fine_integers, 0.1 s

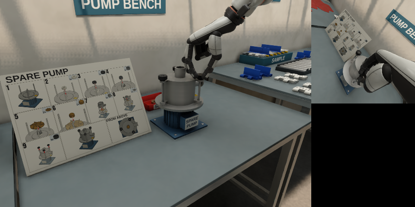R 559 79 227, 2 0 -100, 98 22 2, 15, tips 26 51 174, 33 81 175, 11 92 179, -15 61 80, -31 60 72. Base. Camera 215 708 426, 61 -68 -41, -75 -66 -1
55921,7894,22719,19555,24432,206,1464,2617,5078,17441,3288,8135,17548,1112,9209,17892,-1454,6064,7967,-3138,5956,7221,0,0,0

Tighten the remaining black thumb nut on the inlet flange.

56169,7502,22494,21256,23158,-162,0,2773,7175,16715,3187,7686,17341,864,7614,17179,-1473,6061,7917,-3063,5906,7246,2,-7,-1
